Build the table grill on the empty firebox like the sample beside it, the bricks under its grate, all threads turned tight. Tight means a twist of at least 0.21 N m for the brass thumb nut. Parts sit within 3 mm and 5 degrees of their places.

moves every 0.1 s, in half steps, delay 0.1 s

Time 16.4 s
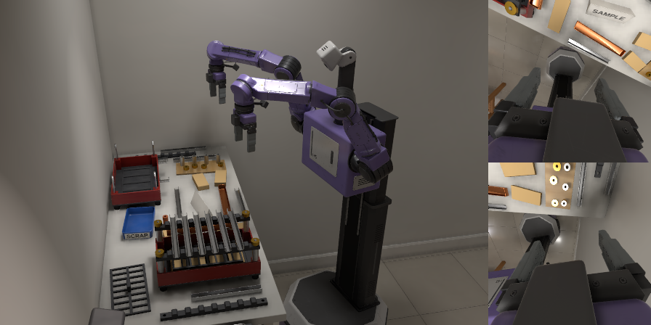C526 R467688781500600500456500590094e541642742 L498688661500600500456500590094e581644651

hold
R500494500 L500494500
R500482500e500482500 L500482500e500482500
R500464500e500464500 L500464500e500464500
R502446500e500450502 L500446500e500450500
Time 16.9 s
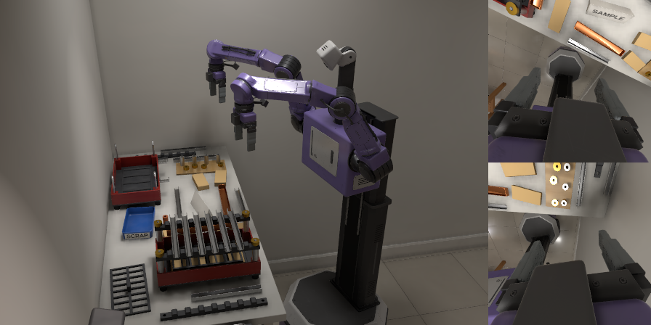C526 R466686781500600500456500590094e541642743 L498686661500600500456500590094e581644651

R502440500e501448504 L502440500e498450500
R502442500e501450504 L502442500e500452500
R500448500e500452502 L500450500e500452500
R500452500e500452500 L500452500e500452500
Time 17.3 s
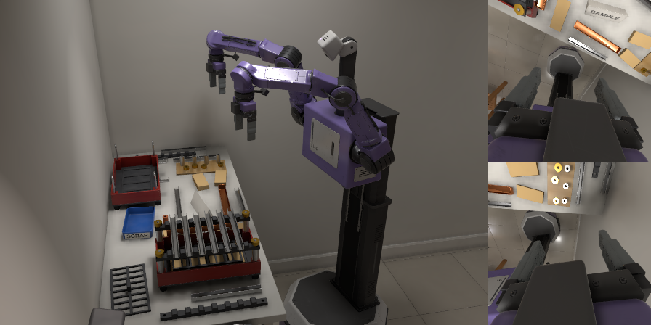C526 R467676781500600500456500590094e541632743 L498676661500600500456500590094e581635651

R500460500e499454496 L500460500e502450500
R500474500e499462494 L500474500e502458500
hold
hold
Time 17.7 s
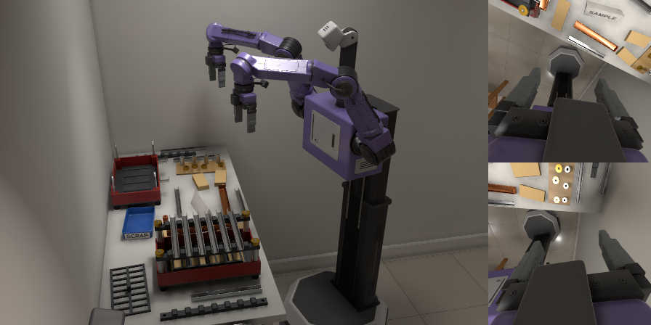C526 R467669781500600500456500590094e541624743 L498669661500600500456500590094e581626651

hold
hold
hold
hold
B500500503
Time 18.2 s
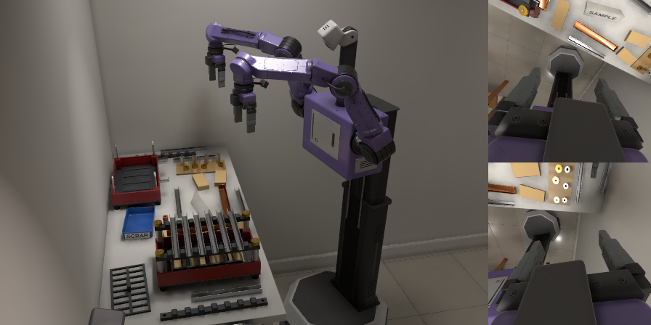C526 R467669781500600500456500590094e541623742 L498669661500600500456500590094e581625651

B500500512
B500500523
R499500496 L502500498 B500500535
L503500495 B500500545
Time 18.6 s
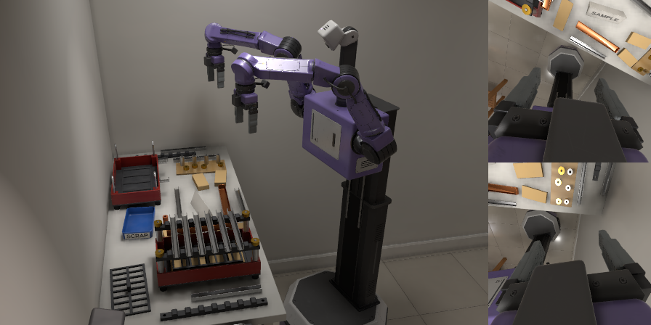C526 R465669777500600500453500588094e540623741 L500669658500600500453500588094e583625651

R501498494 B500500555
L503498495 B500500563
B500500569
B500500575
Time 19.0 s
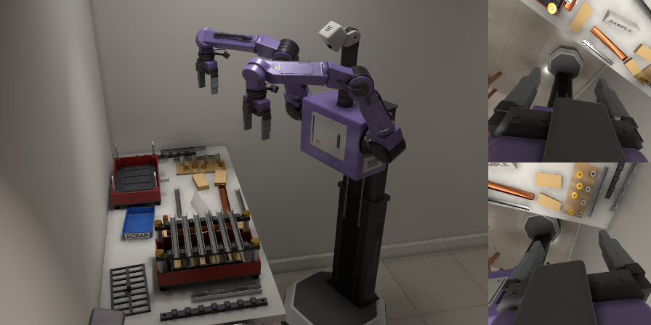C526 R458669755500600500441500580094e538623730 L510669643500600500441500581094e594625648

R502500498 B500500579
L502500500 B500500582
B500500583
B500500584
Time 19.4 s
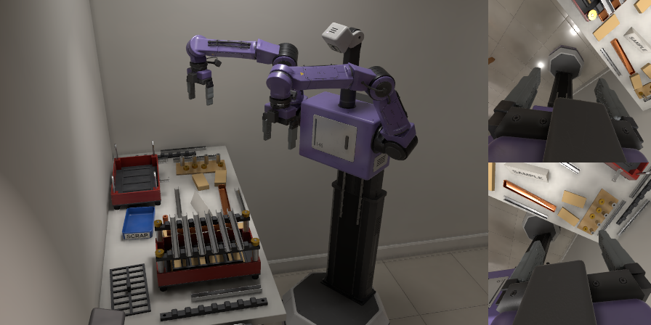C526 R453669721500600500424500565094e537623715 L530669623500600500424500565094e610625647

B500500582
B500500578
B500500573
B500500567
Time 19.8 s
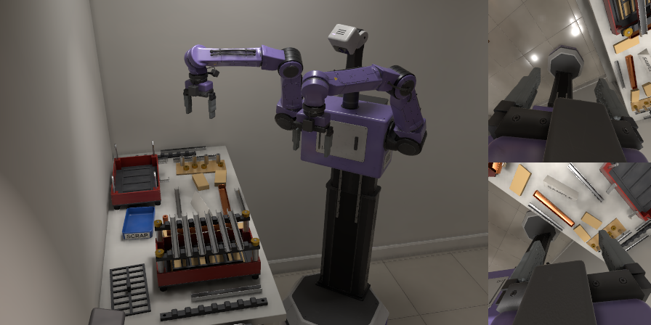C526 R458669685500600500411500546094e540623699 L555669608500600500411500546094e627625650

B500500559
R498500502 B500500550
B500500540
L496500501 B500500530
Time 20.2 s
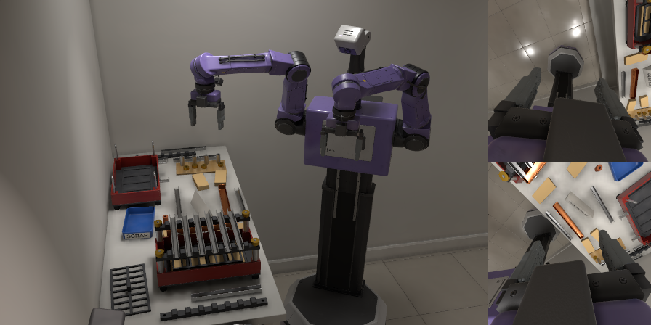C526 R466669659500600500404500529094e544623687 L575669601500600500404500530094e639625655

R497500503 B500500519
hold
R497500505 L497498503 B502500495
B506500483
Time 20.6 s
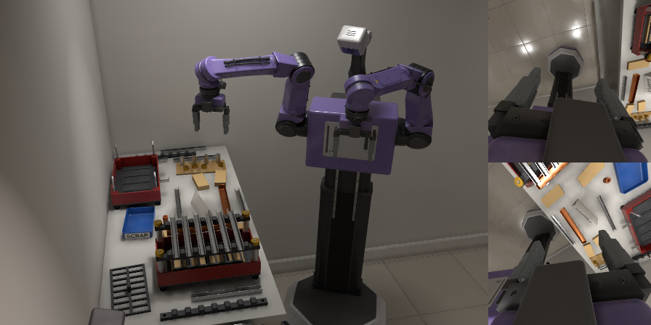C526 R470669651500600500403500523094e546623684 L582669599500600500403500523094e642625657

B511500471
L495502497 B515499460
R495502497 B519499449
B523499441
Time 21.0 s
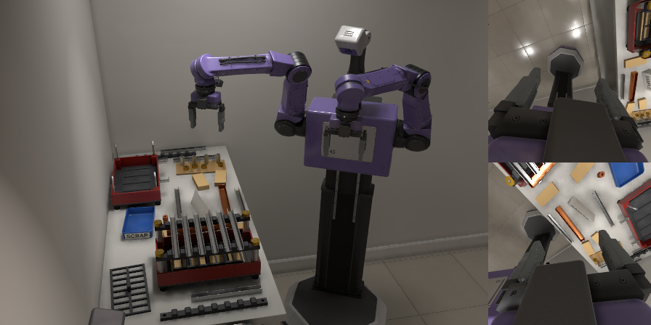C526 R464669658499600500405500530094e543623684 L573669598500600500405500530094e637625651

R497500503 B526499434
B528498427
L498500502 B530498421
R498500502 B531498419
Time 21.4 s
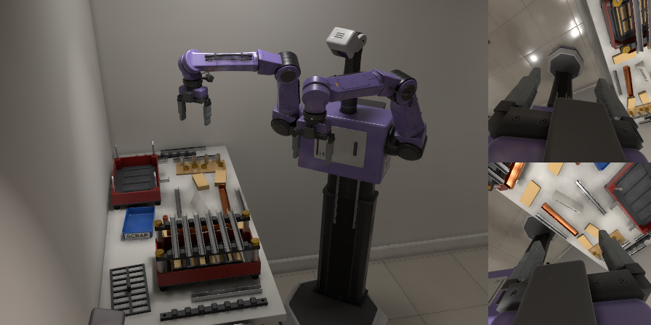C526 R452669675500600500412500547094e534623687 L547669596500600500412500548094e620625636

B532498418
B532497417
R500500502 B531497419
B529498425
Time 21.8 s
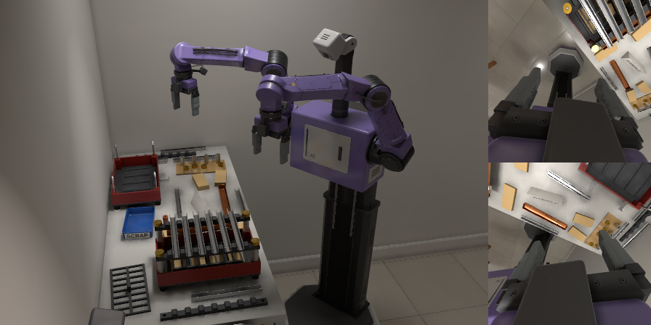C526 R441669701500600500426500567094e524623693 L515669601500600500426500567094e595625623

L500498502 B527498432
B524498438
B521498445
R502498500 B517499456
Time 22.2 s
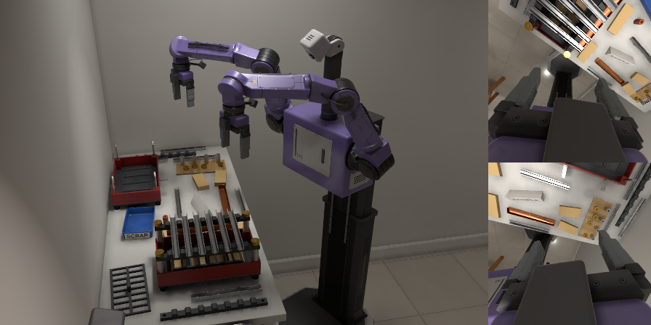C526 R437669725500600500441500581094e517623699 L488669612500600500441500581094e572625617

R502498498 L504498499 B513499467
B508499478
B504499489
R503498497 L505498497
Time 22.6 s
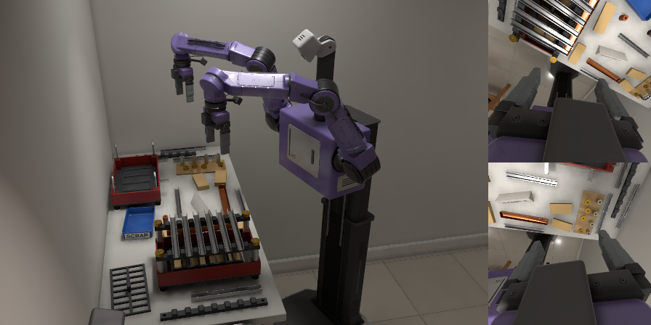C526 R436669737500600500450500586094e513623703 L476669619500600500450500587094e560625615

hold
hold
hold
hold
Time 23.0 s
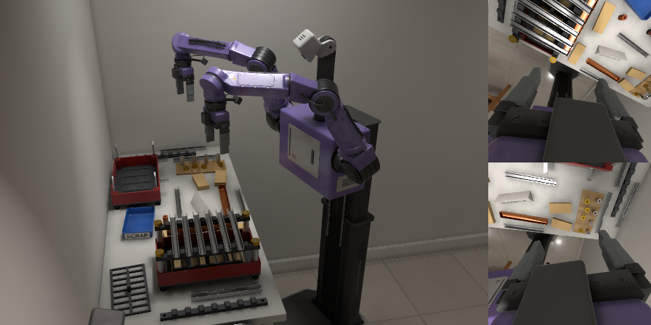C526 R437669737500600500450500587094e513623703 L476669619500600500450500587094e559625615

R485526495500504500497 B500500500
R471554490500508500500
R451592483500512500495
R438614479500514500491e440536479
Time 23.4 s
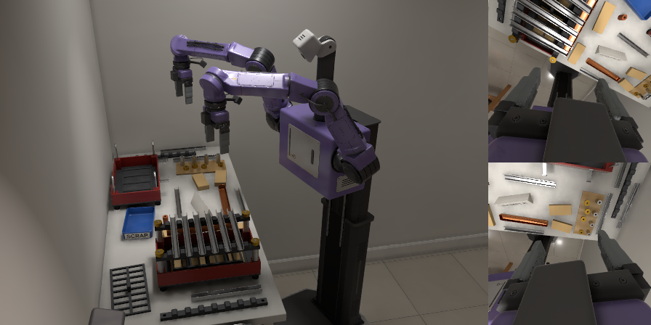C526 R435673736500600500452500588091e511624703 L477669619500600500450500587094e559625615

R429630477500516500500e429546477
R427632478500516500495e424552481
R427632476500516500500e424554489
R429630475500518502496e424560493
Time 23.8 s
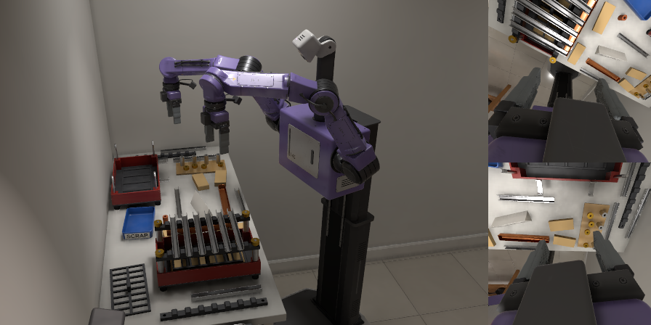C526 R423695732501600500460500592077e499632699 L476669619500600500450500587094e559625615

R429630475500518502500e425568497
R429630477500518502495e426574499
R427630478498516502500e427580504
R429626477498516502500
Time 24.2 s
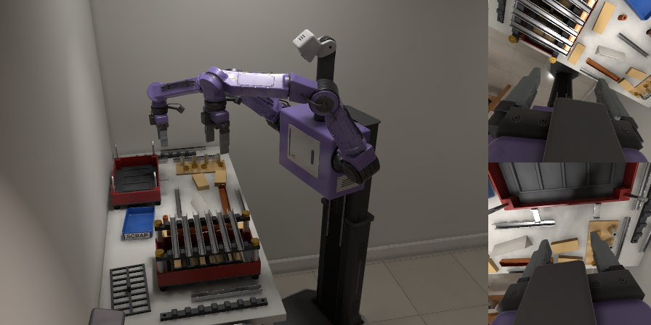C526 R410719728501600500470500596068e485643699 L476669619500600500450500587094e559625615

R440606481500514502500
R458578485500510502500
R475542491
R491516496498502502497
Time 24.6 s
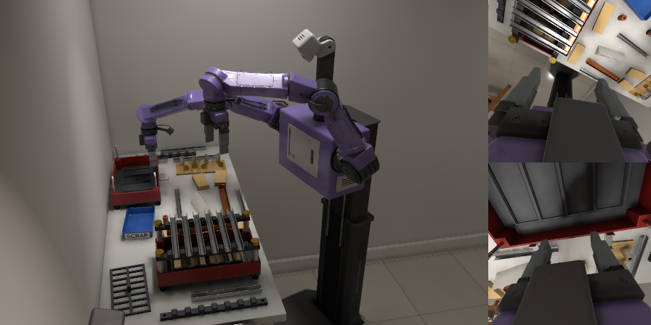C526 R399739724501600500479500598068e474657701 L476669619500600500450500587094e560625615

R498500498498502502497
hold
hold
hold
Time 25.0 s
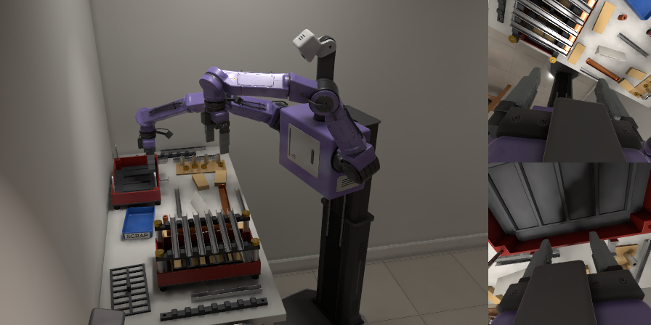C526 R397741724500600500480500598065e473659702 L476669619500600500450500587094e559625615

hold
hold
hold
hold
R502522500
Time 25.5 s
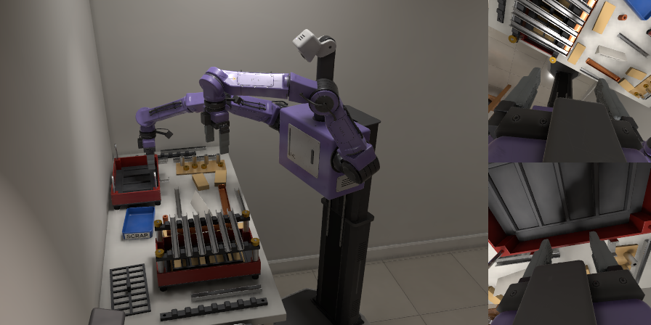C526 R397741724500600500480500598065e473659702 L476669619500600500450500587094e559625615

R502544500
R504566499502498500500e486536493
R504568499e488536492
R508552500e494526491
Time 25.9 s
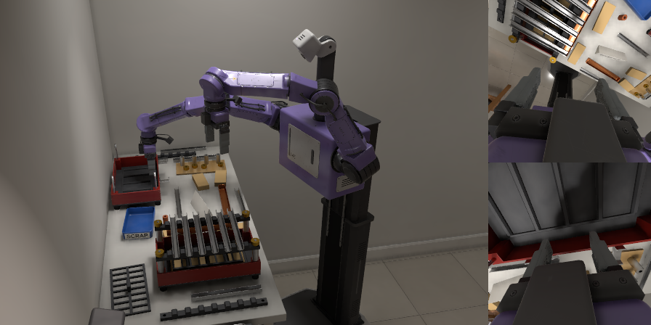C526 R398749724500600500480500598065e472662701 L476669619500600500450500587094e559625615

R515530503e500508492
R519510504e506496490
R522502505
hold
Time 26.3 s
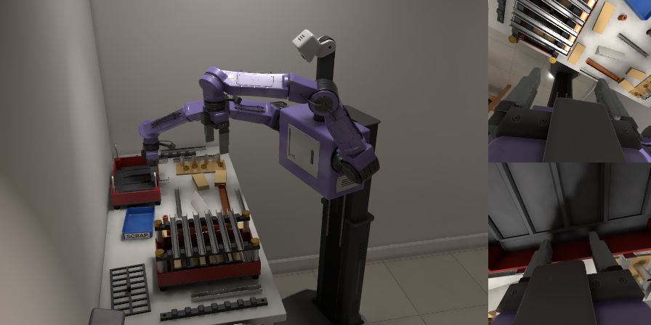C526 R399755724499600500480500598065e472664700 L476669619500600500450500587094e559625615

hold
R517500502
hold
hold
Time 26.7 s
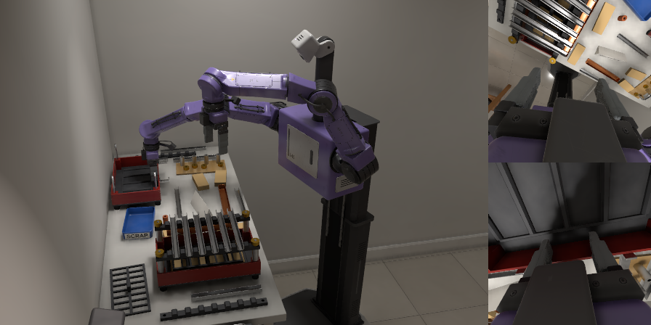C526 R399755724499600500480500598065e472664699 L475669619500600500450500587094e559625615

R523500503
R528500506
R534500507
R539500508
R541500507
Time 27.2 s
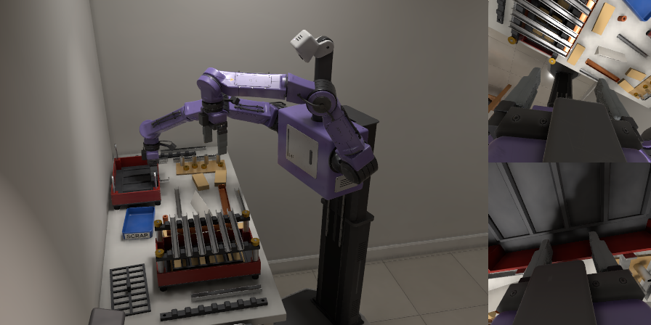C526 R399755724498600500480500598065e473663698 L475670619500600500450500587094e559625615

hold
hold
R541500507
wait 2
R545492508
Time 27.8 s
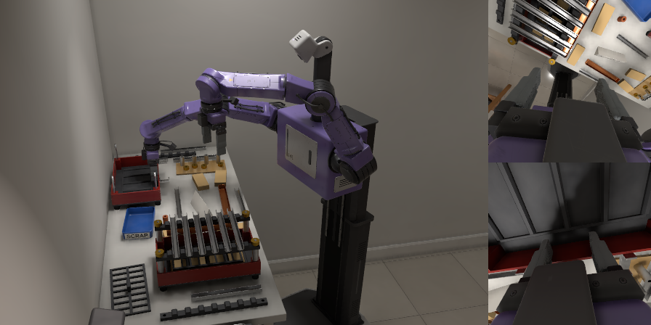C526 R399755724498600500480500598065e473662698 L474670619501600500450500587094e559625615

R551486509
hold
R547486510
hold
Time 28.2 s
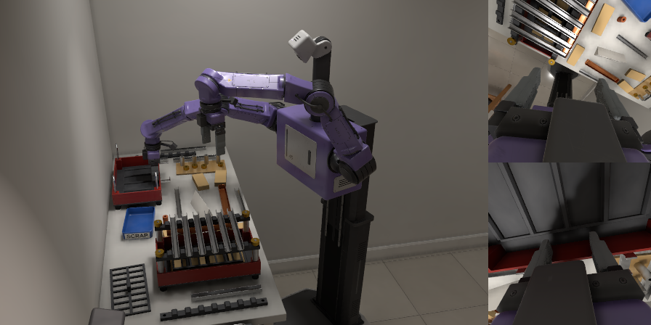C526 R400754724498600500480500598065e474661698 L473670619501600500450500587094e559625615

hold
hold
hold
hold
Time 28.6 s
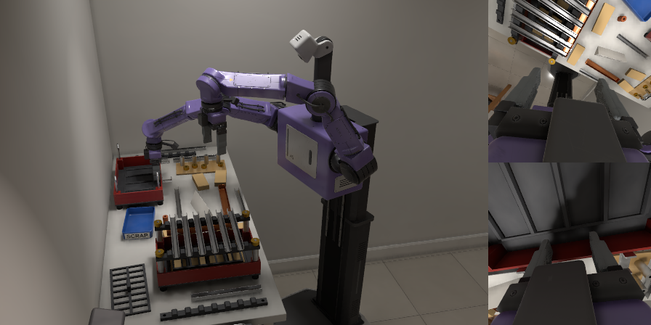C526 R402754724498600500480500598065e475660697 L474670619500600500450500587094e559625615

hold
R537490510
R546490512
R553492515
R559492515
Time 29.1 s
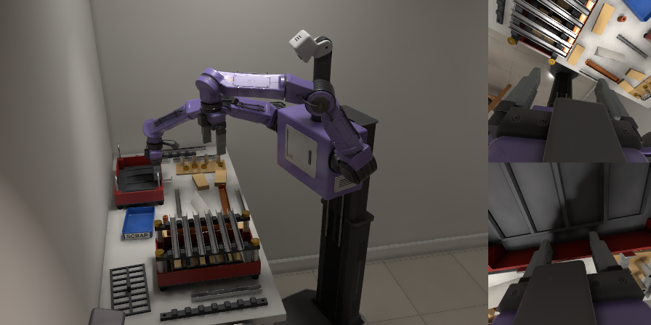C526 R402754724498600500480500598065e475660697 L474670619501600500450500587094e559625615

R563492516
R567494515
R571494516e513490485
R576494518
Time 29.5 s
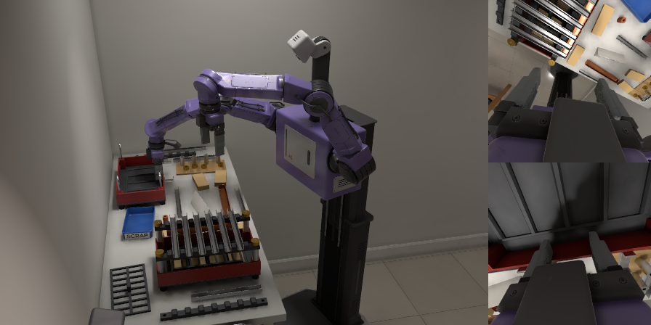C526 R404754725497600500480499598065e477657696 L472670618501600500450500587094e559625615

R524484505498500502500 L532490505
R519484504
R517484504499500504500
R518488506
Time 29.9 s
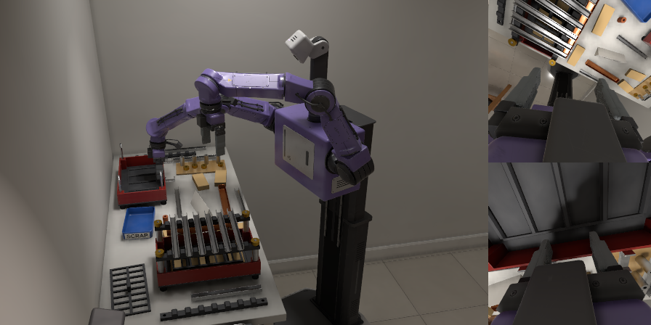C526 R405753725495600499480500598065e478655696 L475670618500600500450500587094e562623616

hold
R515496501
R513498501
R513500503
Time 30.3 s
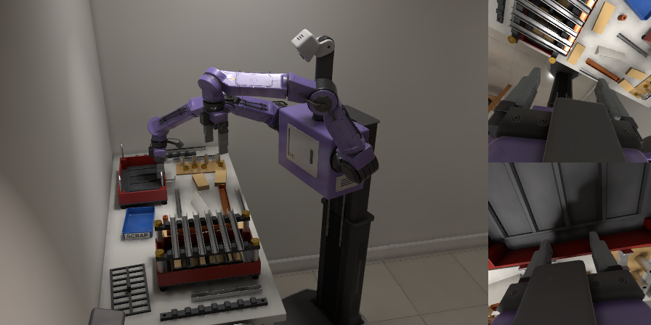C526 R405752725494600499480500598065e477657696 L475670619500600500450500587094e560625615

R512506506503500493500 L511494504
R509516504504500489500
R509524504503500485500
R507528505503500487500
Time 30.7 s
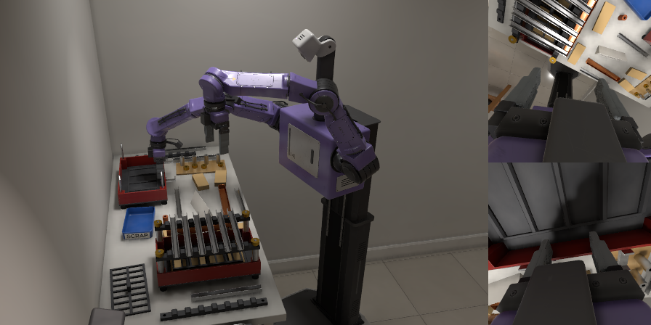C526 R406753725498600501480499598065e476658696 L476669619500600500450500587094e559625615

hold
R506510507
hold
hold
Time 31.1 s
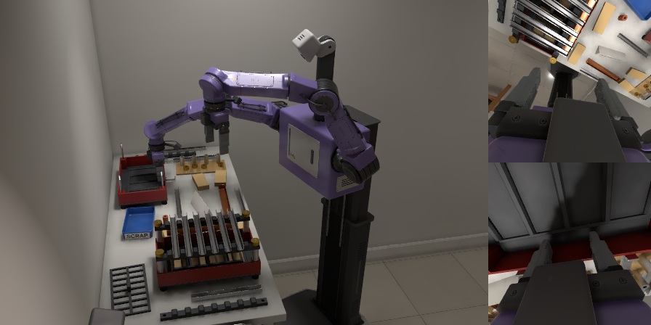C526 R406755725502600501480499598065e474661697 L476669619500600500450500587094e560625615

R507504505502500498500
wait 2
R510506508500500500500
R515508511500500502500 L501498504
R519508512
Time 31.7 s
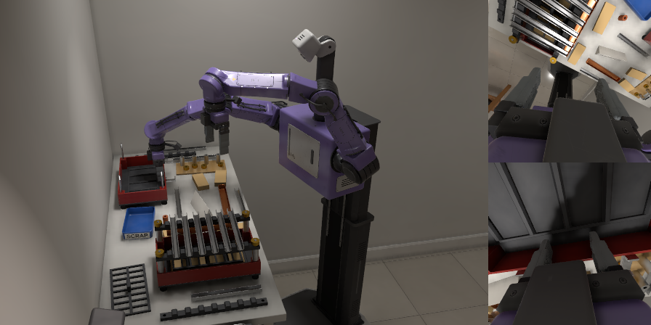C526 R406755725501600500480500598065e474661697 L476669619500600500450500587094e560625615

R527506510
R531502511
R535500510
R538498512
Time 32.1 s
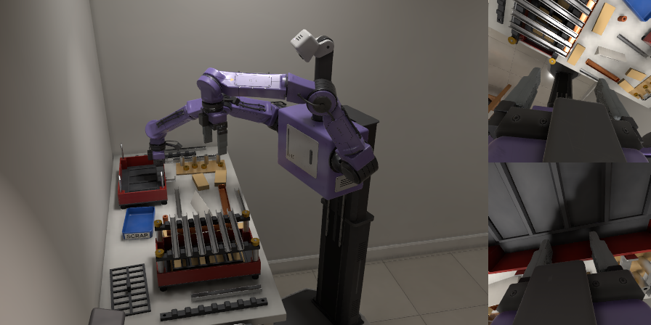C526 R406755725500600500480500598065e475659697 L475670619500600500450500587094e559625615

R540496511 L515494501
R542494513
R544494513
R544494513
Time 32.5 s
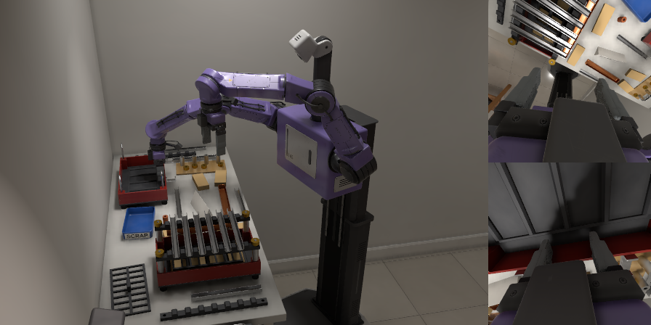C526 R406755725500600500480500598065e476658696 L474670618501600500450500587094e559625615

R544496513
R544496513
R544496513
R542496513
